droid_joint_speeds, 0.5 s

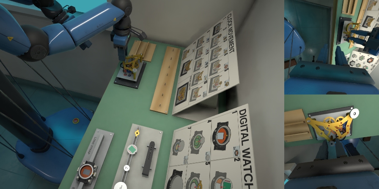R joints -40 23 72 0 -96 -124, 459 105 957, -1 0 -100, -27 -96 0, 26. L joints -20 -43 131 0 -50 -95, 297 137 988, 58 -21 -79, 71 -35 61, 27. Torso joints 840. Base. Camera 478 -520 1520, 8 58 -81, 100 -6 5

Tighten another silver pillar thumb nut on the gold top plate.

[0.00, -0.01, 0.01, 0.00, 0.01, -0.72, 0.99, 0.01, 0.00, 0.00, 0.01, 0.00, -0.01, 0.71, 0.000, 0.000, 0.000, 0.000]
